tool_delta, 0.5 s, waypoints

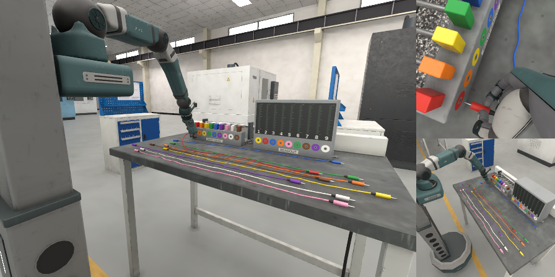R -113 218 1215, -24 59 77, 51 75 -42, 1, tips 18 34 106, 19 56 108, 7 45 63. Base. Camera 260, 0 20 98, 100 0 0

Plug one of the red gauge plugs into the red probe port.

R506499503501501501499t500503499i500496498m500500500 B500500500
